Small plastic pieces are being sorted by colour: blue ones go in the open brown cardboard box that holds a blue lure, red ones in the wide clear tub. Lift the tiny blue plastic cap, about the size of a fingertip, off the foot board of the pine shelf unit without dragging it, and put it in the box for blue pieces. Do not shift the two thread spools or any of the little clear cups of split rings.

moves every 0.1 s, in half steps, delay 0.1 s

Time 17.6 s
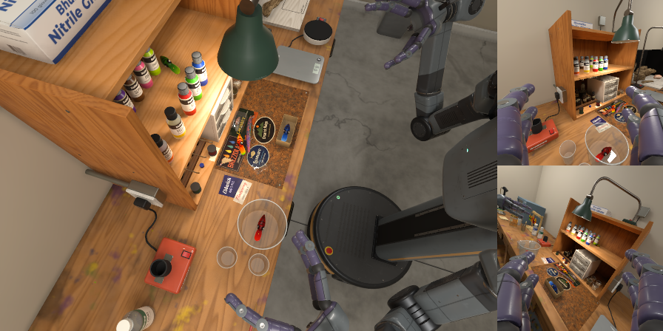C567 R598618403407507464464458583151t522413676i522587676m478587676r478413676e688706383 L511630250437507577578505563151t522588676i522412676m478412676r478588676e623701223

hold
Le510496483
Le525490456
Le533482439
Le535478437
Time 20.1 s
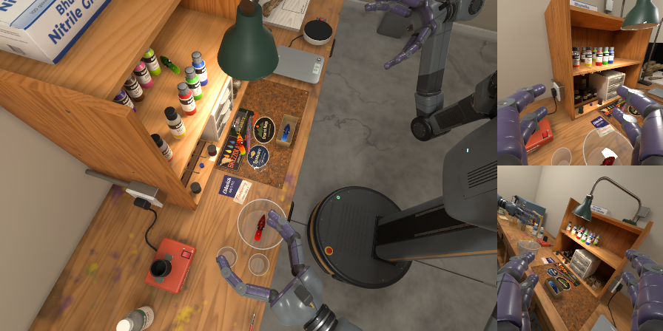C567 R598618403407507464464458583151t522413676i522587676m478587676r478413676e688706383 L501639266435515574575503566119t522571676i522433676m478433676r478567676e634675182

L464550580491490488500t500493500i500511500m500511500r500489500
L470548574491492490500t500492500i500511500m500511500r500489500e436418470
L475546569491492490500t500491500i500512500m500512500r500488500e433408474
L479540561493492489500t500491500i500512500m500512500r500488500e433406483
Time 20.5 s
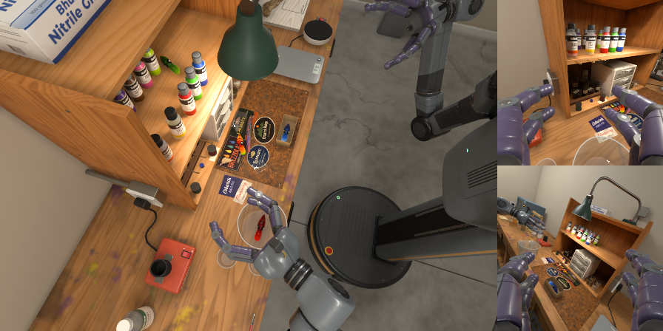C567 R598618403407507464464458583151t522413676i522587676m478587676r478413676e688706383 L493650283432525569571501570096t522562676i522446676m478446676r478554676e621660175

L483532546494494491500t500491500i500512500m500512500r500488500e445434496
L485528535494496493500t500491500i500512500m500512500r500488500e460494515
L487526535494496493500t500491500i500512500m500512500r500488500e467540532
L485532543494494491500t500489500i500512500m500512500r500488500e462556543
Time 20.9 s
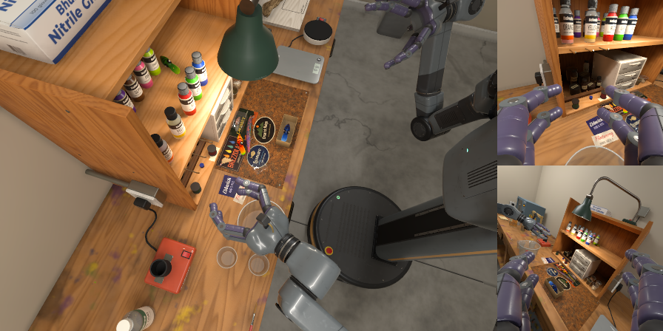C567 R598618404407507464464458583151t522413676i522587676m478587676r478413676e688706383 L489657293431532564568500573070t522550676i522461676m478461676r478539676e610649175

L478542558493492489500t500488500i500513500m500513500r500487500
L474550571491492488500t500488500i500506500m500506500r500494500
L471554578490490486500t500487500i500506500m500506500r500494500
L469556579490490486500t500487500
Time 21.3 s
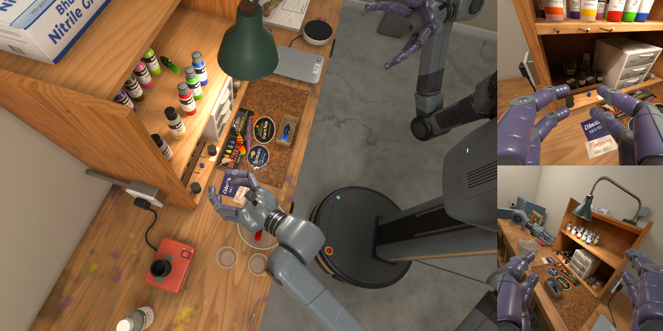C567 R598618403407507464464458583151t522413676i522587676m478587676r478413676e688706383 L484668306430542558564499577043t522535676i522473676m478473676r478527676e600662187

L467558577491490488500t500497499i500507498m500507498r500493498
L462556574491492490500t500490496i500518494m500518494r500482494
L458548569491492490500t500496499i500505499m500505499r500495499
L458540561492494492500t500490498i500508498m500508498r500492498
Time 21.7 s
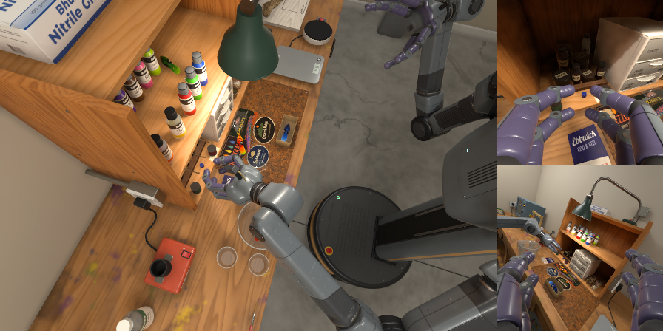C567 R598618403407507464464458583151t522413676i522587676m478587676r478413676e688706383 L476680323431551551559499581019t522523674i522485673m478485673r478515673e588672207

L461532548494494493500t500502502i500490503m500490503r500510503
L464524535497496495500e476506558
L469514523
L477508514499498498500
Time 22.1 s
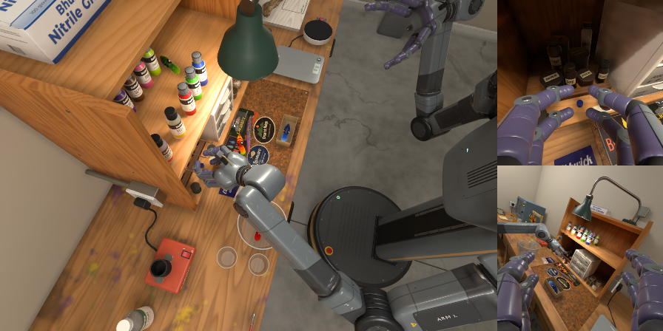C567 R598618404407507464464458583151t522413676i522587676m478587676r478413676e688706383 L467687333432557546556500583025t522523676i522479675m478479675r478521675e580674222

L487502506
hold
hold
hold
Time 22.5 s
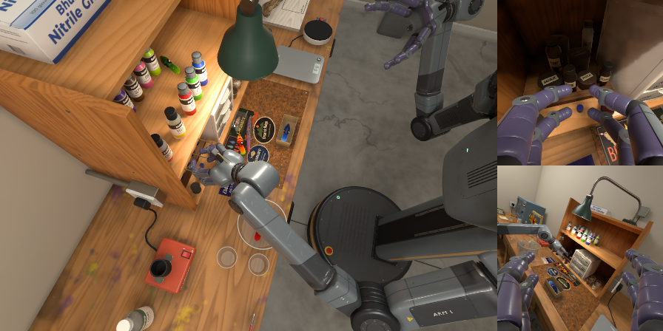C567 R598618403407507464464458583151t522413676i522587676m478587676r478413676e688706383 L465688334432557546556500583028t522524676i522477676m478477676r478523676e579674226

hold
L493506506
L488514509t500495498i500506498m500506498r500494498
L485518512t500497500i500502500m500502500r500498500
L484520510t500495499i500507498m500507498r500493498
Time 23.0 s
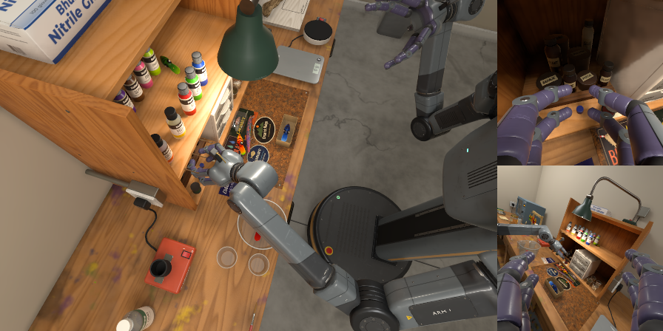C567 R598618403407507464464458583151t522413676i522587676m478587676r478413676e688706383 L464689335432557546556500583026t522523675i522478675m478478675r478522675e578674227

L489520507t500500501i500499501m500499501r500501501
L493518504t500496499i500506499m500506499r500494499
L497514503t500502501i500498502m500498502r500503502
L499510502i500498501m500498501
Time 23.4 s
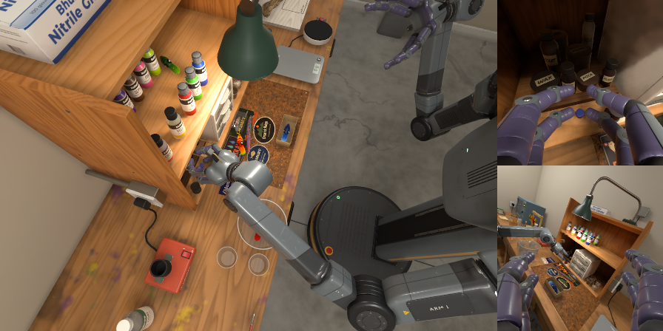C567 R598618403407507464464458583151t522413676i522587676m478587676r478413676e688706383 L461693337432557546555500583018t522519675i522482675m478482675r478518675e578674230

hold
Li500498500m500498500r500501500
Lr500501500
hold
Lt500496500i500504500m500504500r500496500
Lt500495500i500505500r500495500
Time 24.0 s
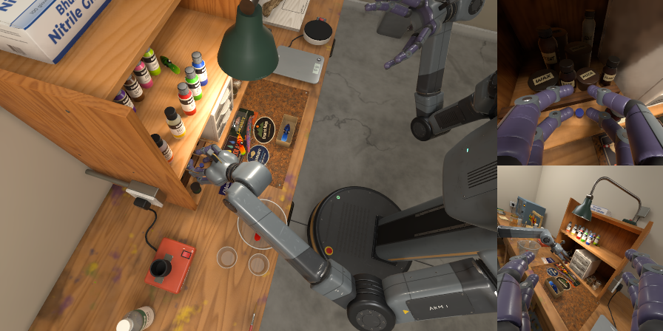C567 R598618403407507464464458583151t522413676i522587676m478587676r478413676e688706383 L461695337432557546555500583022t522521676i522479676m478480676r478520676e578674230

Lt500495500m500505500r500495500
Lt500495500i500505500m500505500r500494500
Lt500495500i500505500m500501500r500494500
Lt500495500i500505500m500499500r500499499
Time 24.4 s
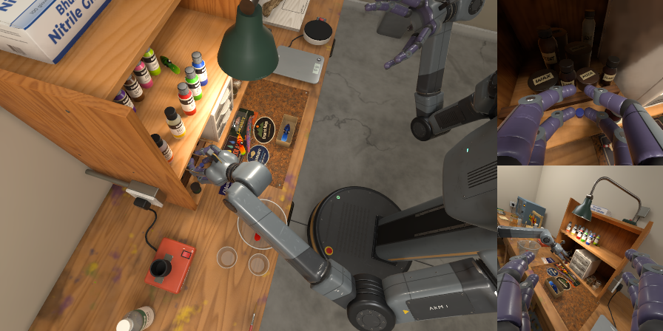C567 R598618403407507464464458583151t522413676i522587676m478587676r478413676e688706383 L461694337432557546555500583009t522514676i522485676m478484676r478516677e578674230

Lt500495500i500505500m500500499r500500499
Lt500495500i500505500
Lt500496500i500505500m500501500
Lt500499499i500503499m500504499r500496499
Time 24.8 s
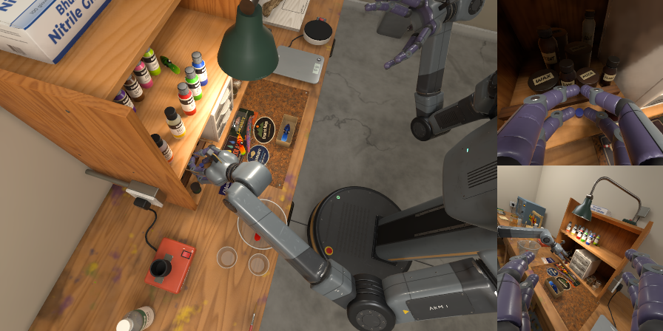C567 R598618404407507464464458583151t522413676i522587676m478587676r478413676e688706383 L461695337432557546555500583000t522508676i522490676m478483676r478516676e578674230

Lt500496497i500507496m500508497r500491497
Lt500498498i500503497m500505498r500494498
hold
hold
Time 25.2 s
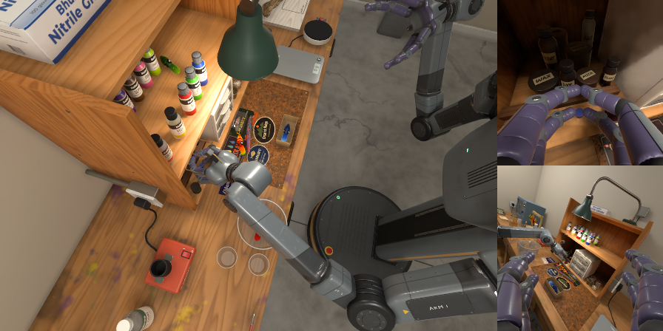C567 R598618403407507464464458583151t522413676i522587676m478587676r478413676e688706383 L461695337432557546555500583000t522508675i522492675m478483676r478515676e578674230

Li500503499
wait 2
L500494500
L500486500
L503476497
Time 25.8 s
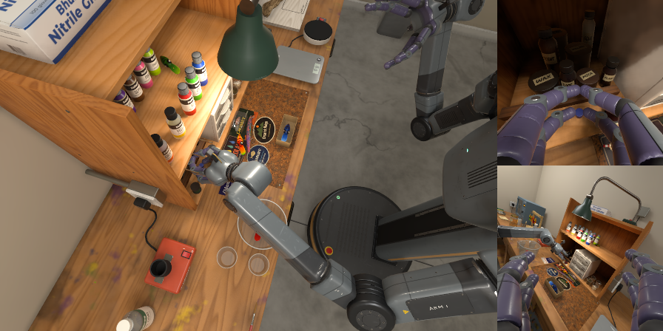C567 R598618403407507464464458583151t522413676i522587676m478587676r478413676e688706383 L461694337432557546555500583000t522508675i522491675m478483676r478515676e578674230

L511472493
L519470487
L528474482
L544488480498500499500e517508471
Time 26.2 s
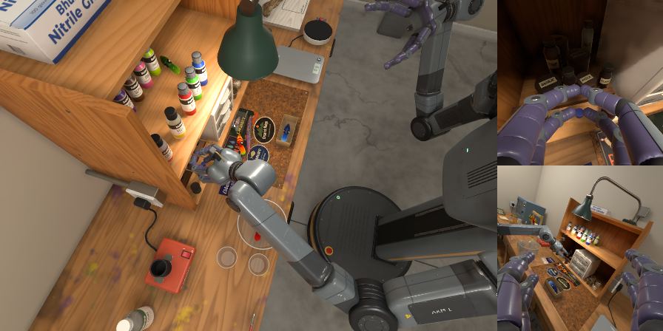C567 R598618404407507464464458583151t522413676i522587676m478587676r478413676e688706383 L464688335432557546555500583000t522508675i522491675m478483676r478515676e578673228

L559502482497500497500
L577504494496500493500
L592498511495500491500
L597490528494502491500
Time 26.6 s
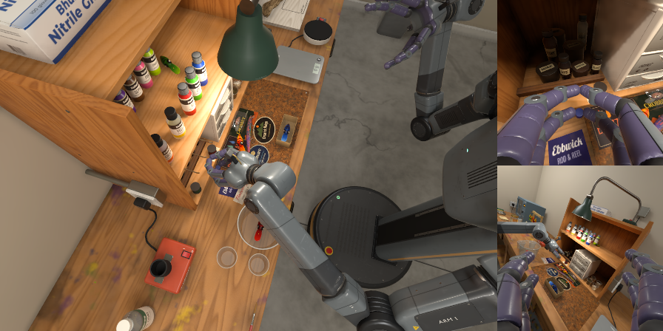C567 R598618403407507464464458583151t522413676i522587676m478587676r478413676e688706383 L481687333434561544555500583000t522508675i522491675m478483676r478515676e583675219

L594486541494502491500
L589482553494502491500e494508531
L584480558493502489500e487510545
L581480563493504489500e483506552
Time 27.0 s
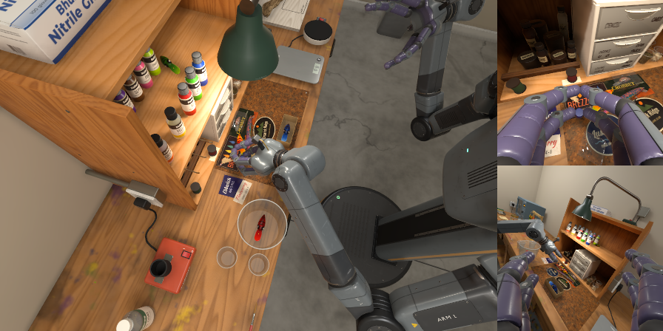C567 R598618403407507464464458583151t522413676i522587676m478587676r478413676e688706383 L499684342438566543557500582000t522508675i522491675m478483676r478515676e583676221

L578478566494504491500
L576480569494504491500
L574484569494504491500
L575488571495504491500e477488562
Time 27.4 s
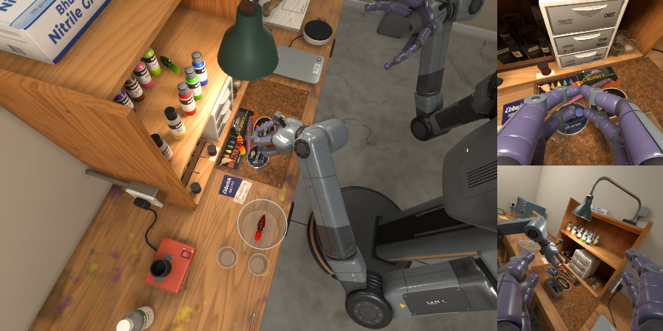C567 R598618403407507464464458583151t522413676i522587676m478587676r478413676e688706383 L516680356443572541559500581000t522508675i522491675m478483676r478515676e579677233

L574490569496504493500e473476555
L569496562497506495500e468464544
L563502556497506495500e475470540
L554506546e482476534
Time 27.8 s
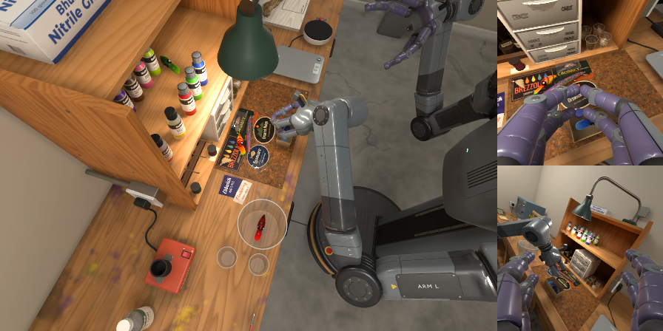C567 R598618404407507464464458583151t522413676i522587676m478587676r478413676e688706383 L532679371448575540561500579000t522508675i522491675m478483676r478515676e573672245

L545510536499502498500e484476525
L533512524e492486517
L523508517
L512504507
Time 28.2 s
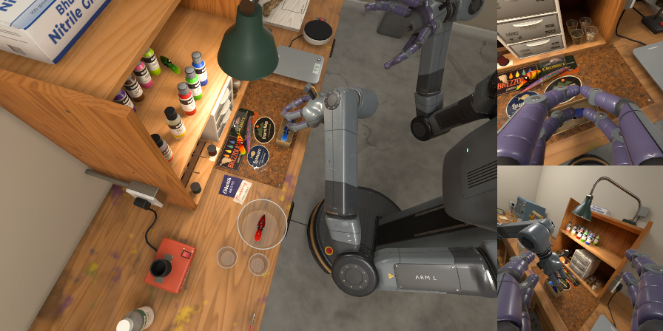C567 R598618404407507464464458583151t522413676i522587676m478587676r478413676e688706383 L541681378449576540562500578000t522508675i522491675m478483676r478515676e570668251

L502502501
hold
hold
L492512502501494502500e494490500
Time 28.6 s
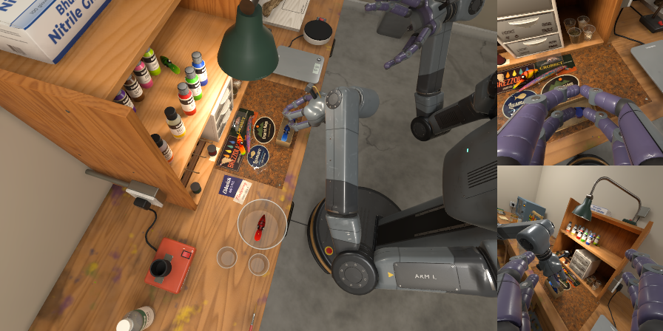C567 R598618404407507464464458583151t522413676i522587676m478587676r478413676e688706383 L542682379449576540562500578000t522508675i522491675m478483676r478515676e570668252

L484526502501486504500e487480499
L482532503503484503500e485476500
L486534504502486501500e487478499
L492528500502492501500e489482499
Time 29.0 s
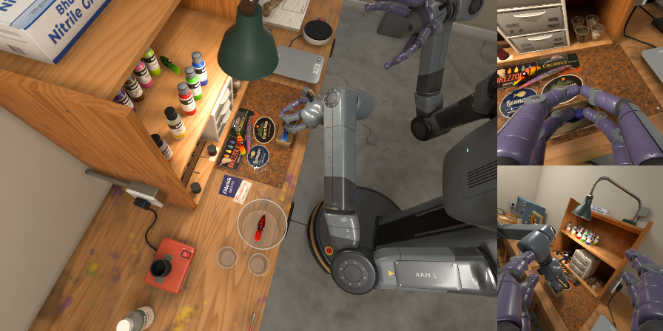C567 R598618404407507464464458583151t522413676i522587676m478587676r478413676e688706383 L539687379444575536555500584000t522508675i522491675m478483676r478515676e568664252

L498520499e492486494
L500510500
hold
hold
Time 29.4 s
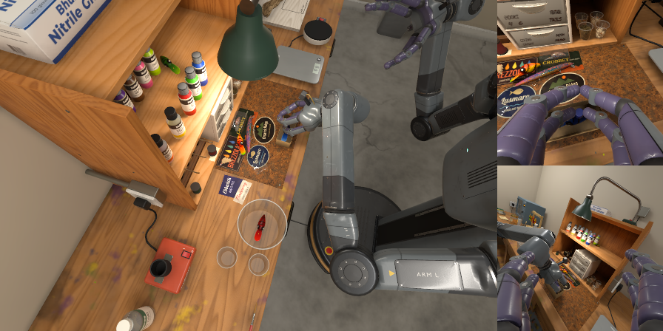C567 R598618403407507464464458583151t522413676i522587676m478587676r478413676e688706383 L538691379443574536553500585000t522508675i522491675m478483676r478515676e566661251

hold
Lt500502500i500499500m500502499r500498499
Lt500509501i500492501m500498500r500503500
Lt500513501i500488501m500496500r500506500
Lm500495500r500506500
Li500493500
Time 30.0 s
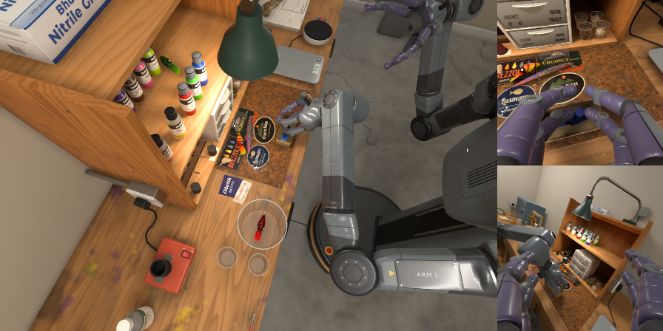C567 R598618403407507464464458583151t522413676i522587676m478587676r478413676e688706383 L538691379443574536553500585016t522518676i522483676m478481676r478519676e566662251

Lt500502500i500497500m500498500
hold
L500498500
L501482498
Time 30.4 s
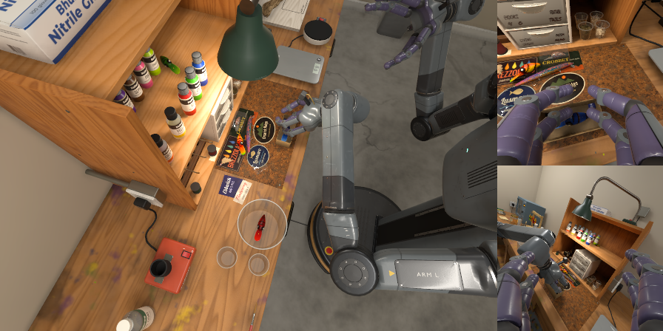C567 R598618404407507464464458583151t522413676i522587676m478587676r478413676e688706383 L538691379443574536553500585024t522522676i522479676m478478676r478522676e566662251

L503460495
L507436488
L513422480t500504500i500496500m500496500r500504500
L521422470t500511500i500488500m500489500r500511500
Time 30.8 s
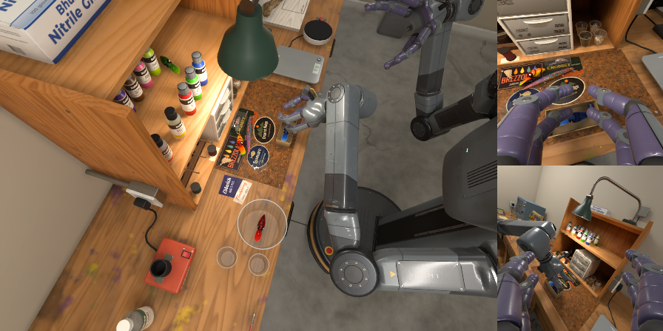C567 R598618404407507464464458583151t522413676i522587676m478587676r478413676e688706383 L539681377443574536553500585024t522522676i522478676m478478676r478522676e565659251

L526434464t500503500i500496500m500497500r500503500
L522448467t500508500i500491500m500492500r500509500
L518468474t500514500i500486500m500486500r500514500e498494492
L511484487t500516500i500485500m500484500r500516500
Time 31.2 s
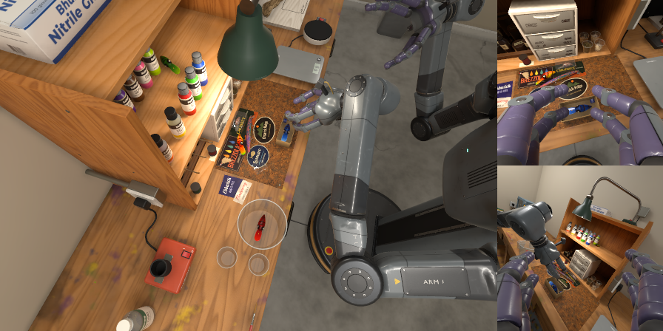C567 R598618403407507464464458583151t522413676i522587676m478587676r478413676e688706383 L544667370443574536553500585043t522531676i522469676m478469676r478531676e563653248

hold
Li500495500
hold
hold
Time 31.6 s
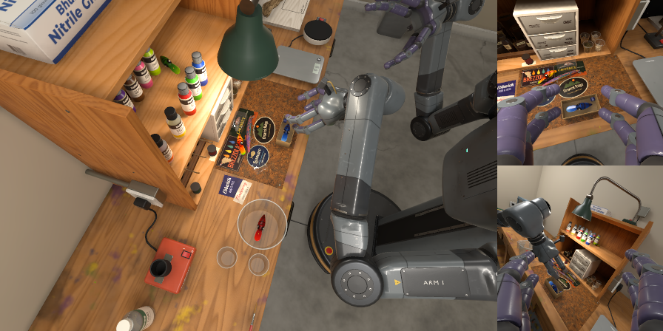C567 R598618404407507464464458583151t522413676i522587676m478587676r478413676e688706384 L545666369443574536553500585069t522545676i522456676m478456676r478544676e563653247

hold
hold
hold
hold
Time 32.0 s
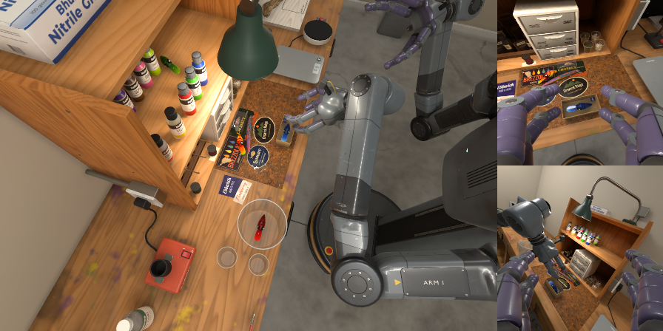C567 R598618404407507464464458583151t522413676i522587676m478587676r478413676e688706384 L545666369443574536553500585070t522545676i522456676m478456676r478544676e563653247

hold
hold
hold
hold
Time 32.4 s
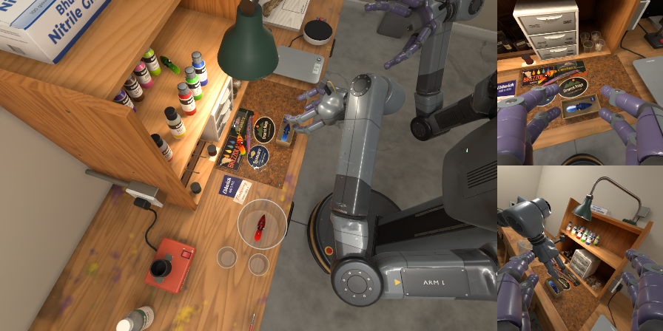C567 R598618404407507464464458583151t522413676i522587676m478587676r478413676e688706384 L545666369443574536553500585070t522545676i522456676m478456676r478544676e563653247

done
